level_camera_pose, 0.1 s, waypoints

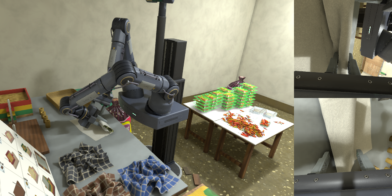R -267 578 1083, -40 88 -26, -73 -47 -50, 64. L -196 575 973, 65 62 44, 51 -79 35, 20. Base. Camera 1390, 3 39 92, 100 -7 0
R433644521460588474427453450064 L451644493565562544551421535020 B500500500

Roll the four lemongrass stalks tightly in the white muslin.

R433645520465591476425457449074 L451644493565562544552422535015
